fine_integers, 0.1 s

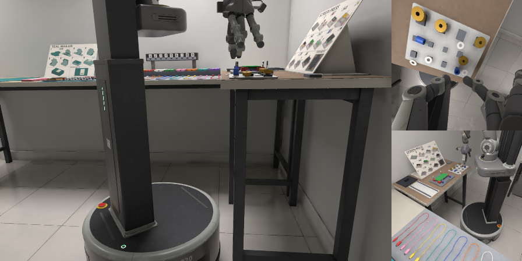R 220 -294 938, -1 -3 -100, -36 -93 3, 28, tips 0 -27 176, 30 125 157, 0 24 178, -30 124 157. Base. Camera -380 -998 909, 51 82 -26, 85 -53 -2
22030,-29404,93821,30603,-5757,-75,2761,0,-2651,17575,3034,12465,15702,0,2440,17836,-3034,12444,15726,0,0,0

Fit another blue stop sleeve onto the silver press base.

21816,-29695,92011,30509,-5668,-66,2748,0,-2678,17571,3034,12402,15747,0,2447,17830,-3034,12433,15763,-3,0,5
